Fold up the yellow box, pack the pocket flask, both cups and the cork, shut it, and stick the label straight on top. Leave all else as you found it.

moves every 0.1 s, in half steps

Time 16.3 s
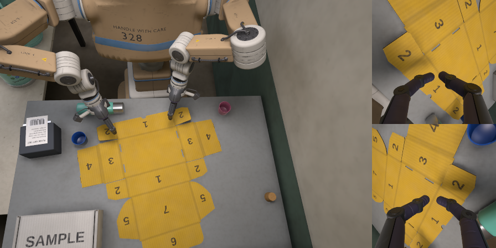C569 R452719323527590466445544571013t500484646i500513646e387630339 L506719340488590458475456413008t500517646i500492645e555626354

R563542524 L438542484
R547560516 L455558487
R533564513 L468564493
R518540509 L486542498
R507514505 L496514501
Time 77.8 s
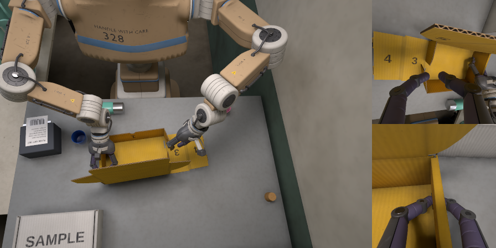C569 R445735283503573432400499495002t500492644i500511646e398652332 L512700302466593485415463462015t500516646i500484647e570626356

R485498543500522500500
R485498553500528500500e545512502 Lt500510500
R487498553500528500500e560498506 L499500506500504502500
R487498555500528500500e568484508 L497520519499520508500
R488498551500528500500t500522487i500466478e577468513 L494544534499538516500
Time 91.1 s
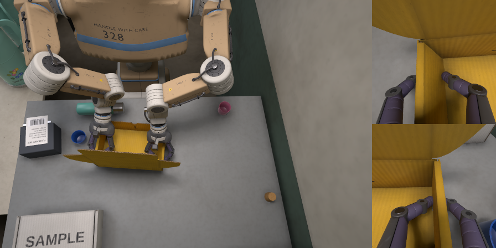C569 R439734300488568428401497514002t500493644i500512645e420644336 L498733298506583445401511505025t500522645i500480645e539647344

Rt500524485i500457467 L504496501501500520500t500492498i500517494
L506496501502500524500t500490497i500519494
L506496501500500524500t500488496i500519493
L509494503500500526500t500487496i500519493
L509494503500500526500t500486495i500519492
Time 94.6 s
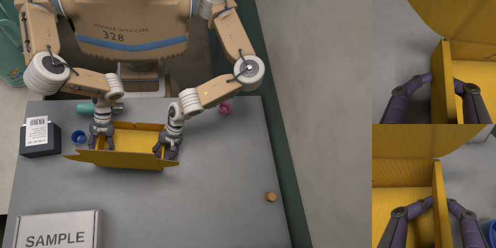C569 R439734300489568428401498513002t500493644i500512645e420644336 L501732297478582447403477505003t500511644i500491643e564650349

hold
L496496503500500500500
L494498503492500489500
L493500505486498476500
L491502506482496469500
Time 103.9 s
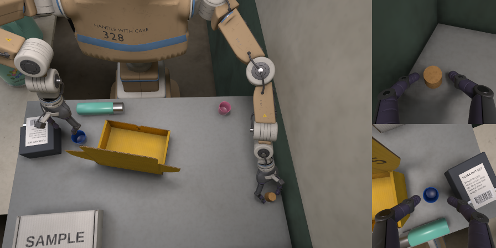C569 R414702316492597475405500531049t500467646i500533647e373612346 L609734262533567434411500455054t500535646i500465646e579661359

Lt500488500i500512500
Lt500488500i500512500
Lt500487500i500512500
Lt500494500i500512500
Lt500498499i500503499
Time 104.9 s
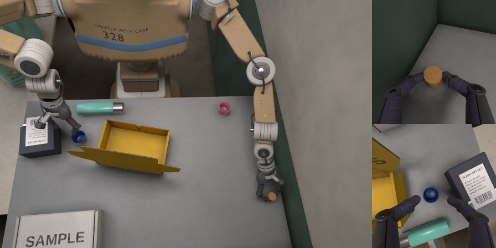C569 R414702315492597475405500531049t500467646i500533647e373613346 L610733262533567434411500455028t500522646i500477646e580660359

L497440505t500489497
L498416502
L498404502
L497414505
L496444503
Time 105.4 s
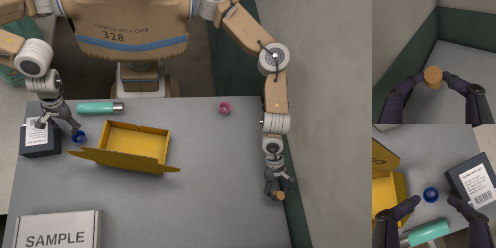C569 R414702315492597475405500531049t500467646i500533647e373613346 L610716262533567433411500455028t500522646i500477646e585647362

L498476502
hold
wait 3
L499496504
hold
L499494504
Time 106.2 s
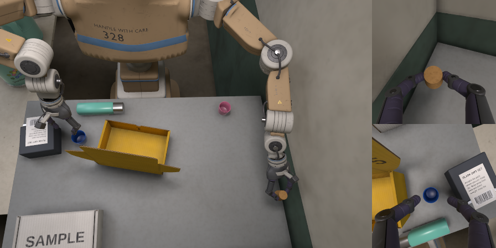C569 R414702315492597475405500531049t500467646i500533647e373613346 L610712262533567434411500455028t500522646i500477646e586645362

hold
hold
hold
L456494518502510500500
L414492531502520500500
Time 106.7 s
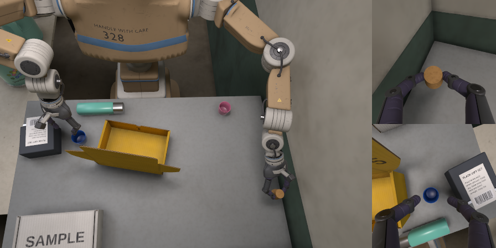C569 R414702315492597475405500531049t500467646i500533647e373613346 L604711264530568433409500459028t500522646i500477646e587644363

L395490538502524502500e520474521
L395490538504524501500
L391492539504524501500
L395492536504524501500
L393492537502524502500
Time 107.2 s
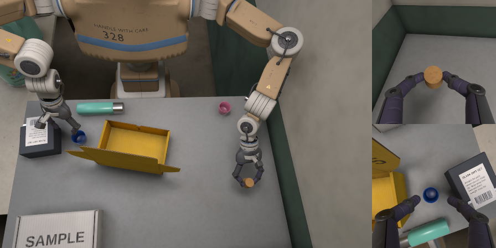C569 R414702315492597475405500531049t500467646i500533647e373613346 L579710273516569430403501478028t500522646i500477646e591639368

L395492536502524502500
L397492536500526502500
L395492538500526502500
L397492538500524500500
L395490536500524500500
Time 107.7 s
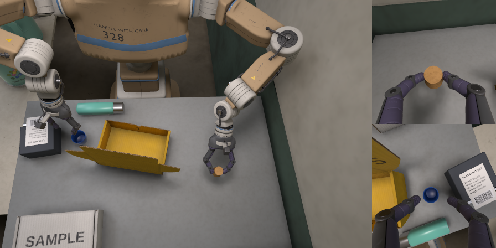C569 R414702315492597475405500531049t500467646i500533647e373613346 L548709284499570428400500502028t500522646i500477646e590637367

L397492536500524502500
L399492536500524502500e471490475
L399492536498524500500e467490473
L397492536496524501500e462492470
L395494536496524501500
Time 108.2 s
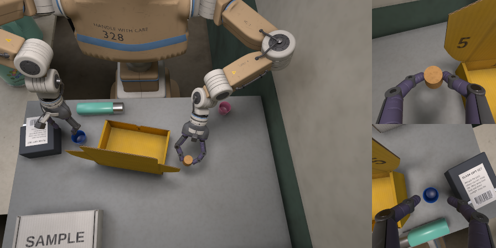C569 R414702315492597475405500531049t500467646i500533647e373612346 L523707292484568429402500522028t500522646i500477646e582635360

L396492532496524501500
L392494523498518500500
L393496513498510502500
L389496505
L391496501500502500500
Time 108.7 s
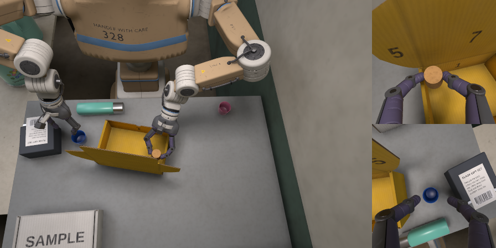C569 R414702315492597475405500531049t500467646i500533647e373612346 L492707297474567430406500534028t500522646i500477646e563634350

L390496499
L390498499
L392500500
L399508501
L425540501
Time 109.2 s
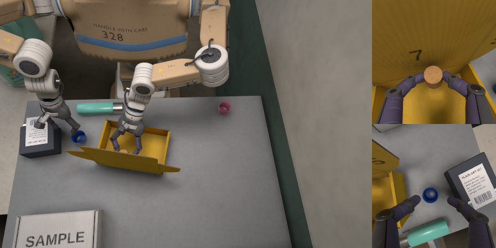C569 R414702315492597475405500531049t500467646i500533647e373612346 L463709296474567431406500535028t500522646i500477646e533637345

L453574500
L482598501
L498600502
L505576503
L507542503
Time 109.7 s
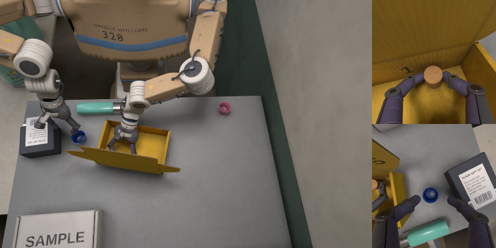C569 R414702315492597475405500531049t500467646i500533647e373612346 L459730296474567430406500534028t500522646i500477646e525652346

L505520503
L504512501t500492498i500513496
Lt500497499i500504499
Lt500501500i500499500
Lt500503500i500497500
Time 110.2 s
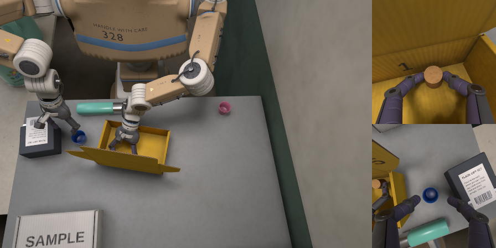C569 R414702315492597475405500531049t500467646i500533647e373612346 L459733296474567430406500535030t500523646i500476647e525654346

Lt500505500i500495500
Lt500509500i500492500
Lt500507500i500495500
Lt500504500
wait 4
L505498503
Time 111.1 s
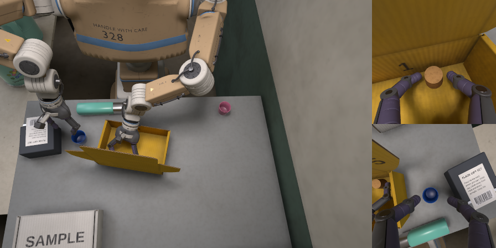C569 R414702315492597475405500531049t500467646i500533647e373612346 L459733296474567430406500535046t500532646i500469647e525654346

hold
hold
hold
R500492502 L502492502e496492501
R500480502e494508491 L502480502e494474501
R503462504e489508486 L502462502e492458503
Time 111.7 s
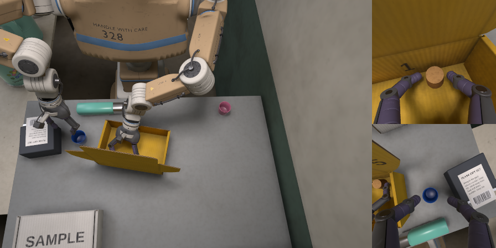C569 R414701315492597475405500531049t500467646i500533647e372613346 L460732296474567430406500535046t500532646i500469647e525651346

R503450504e491500485 L500450502e494450503
R502446502e496484490 L501444504e496448503
R502446502e499470496 L503446504e496448503
R501452504e502462500 L503454504e494452503
R501466504e504466497 L500466502e492462503
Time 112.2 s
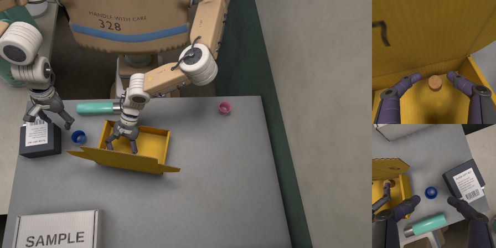C569 R413687315492597475405500531049t500467646i500533647e371607344 L460719296474567430406500535046t500532646i500469647e524637346

R502482502 L500480502e494478503
R502494502
hold
hold
L502496502
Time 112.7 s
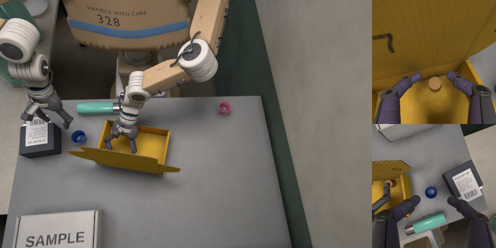C569 R413686315492597475405500531049t500467646i500533647e371604344 L460717296474567430406500535046t500532646i500469647e523634347

R503500504500502500500t500495500i500505500 L505494503t500504500i500495500
R506534509493518495500t500490500i500510500e509506494 L527474516t500512500i500488500e537496494
R511572516486536488500e522510488 L553452527502498502500e567482490
R514588522479550483500e533520480 L576456538514482508500
R514588522476556480500e542538472 L587476544525464516500
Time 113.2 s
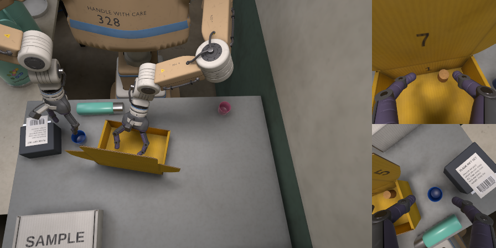C569 R415701318492594467418513556068t500457646i500542647e376606341 L472710302477571433404494527069t500543646i500458647e534631345

R512592522478550479500e541566469 L591488547534452519500
R512590520483540483500e540576471 L593492547536446518500e543480501
R507560515490524488500e526554483 L594494549535444516500e539470503
L594492549533442513500e534460506
L596492550532438511500e526444508
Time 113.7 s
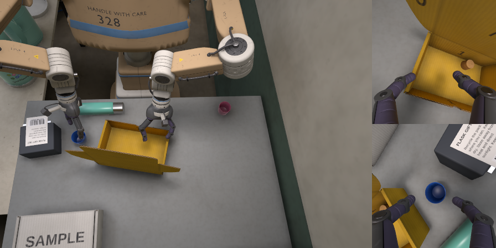C569 R417717321493591459436528572069t500457646i500542647e384619336 L494709313492585448404479480070t500544646i500457647e547625346

R501496504 L594494549528436509500e524444510
L594496551528434507500e529448513
L592500553525434504500e531460513
L591504555522434500500e522468512
L589508558520434499500e526480512
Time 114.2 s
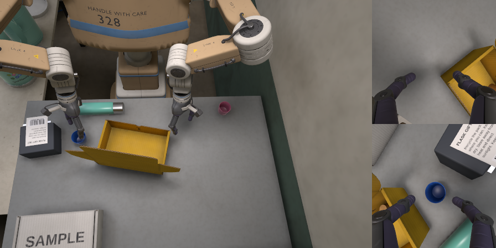C569 R417717321493591459436528572069t500457646i500542647e384619336 L521710327512595471438485423070t500544646i500457647e554613349

L588510560519432495500e530492509
L588510560517432493500e520492509
L588512560514432489500e522490508
L585512558512434488500
L585510558508448488500
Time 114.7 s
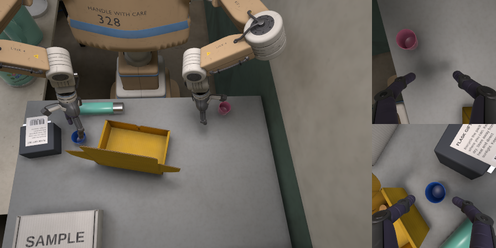C569 R417717321493591459436528572069t500457646i500542647e384619336 L544713343529596496492498400070t500544646i500457647e562612352

L588510560505466491500
L588512562503484495500
L584512561
L554506539
L519500515500500498500
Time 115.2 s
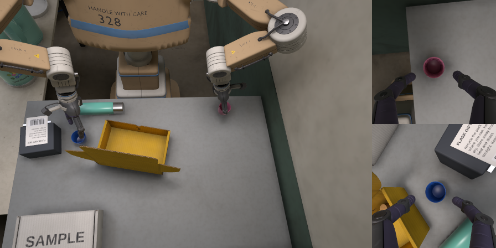C569 R418716321493591459436528572069t500457646i500542647e384619336 L564717356532595501503500400070t500544646i500457647e579615360

L500496502
hold
hold
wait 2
L498498500
hold
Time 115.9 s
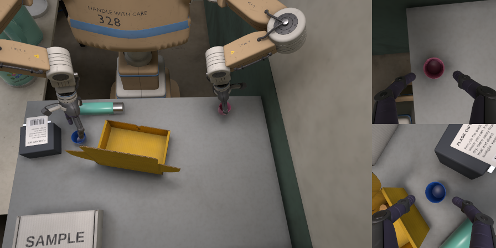C569 R417717321493591459436528572069t500457646i500542647e384619336 L564716356533595501503500400070t500544646i500457647e579615360

R500498502
hold
hold
R497542492
R495582481
R493576481
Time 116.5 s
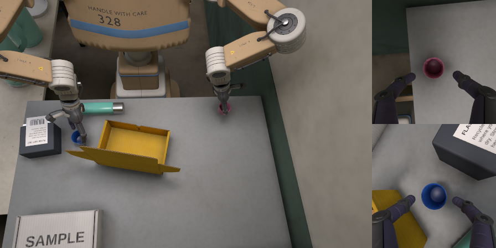C569 R417728318493591459436527572069t500457646i500542647e383627335 L564716355532595501503500400070t500544646i500457647e579615360

R494544489
R498518498e490522502
Re494512503
hold
Rt500506500i500494500
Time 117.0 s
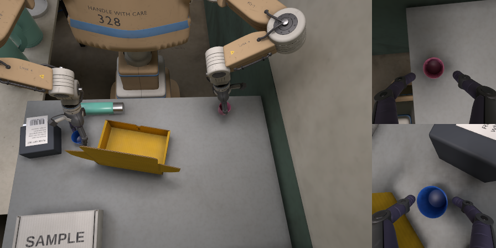C569 R417731317493591459436528572069t500457646i500542647e382632335 L563716355533595501503500400070t500544646i500457647e579615360

Rt500512500i500488500
Rt500512500i500488500
Rt500512500i500488500
Rt500502500i500499500
Rt500503499i500493498
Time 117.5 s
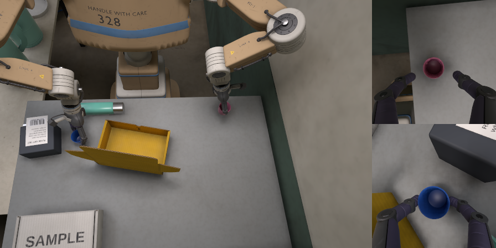C569 R417731317493591459436528572049t500468646i500533647e382632335 L563716355533595501503500400070t500544646i500457647e579615360

Rt500507498i500486496
Rt500510497i500482495
R498496502i500484496
R500484502t500511497i500483496
R500468502t500511498
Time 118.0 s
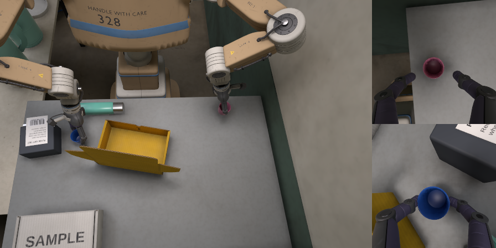C569 R417730317493591459436528572045t500469645i500531646e381632335 L563716355533595501503500400070t500544646i500457647e579615360

R500446502
R498430502
R498424502
R500426502
R500452502
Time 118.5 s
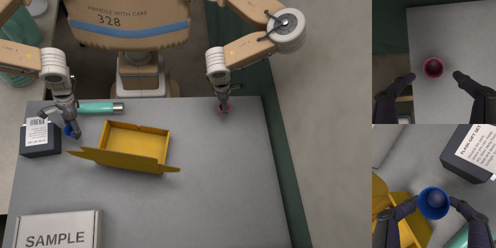C569 R417714317494591459436528571045t500470646i500531646e380619337 L563716355533595501503500400070t500544646i500457647e579615360

hold
R498496500
hold
R507496503500498500500
R538488510502480502500
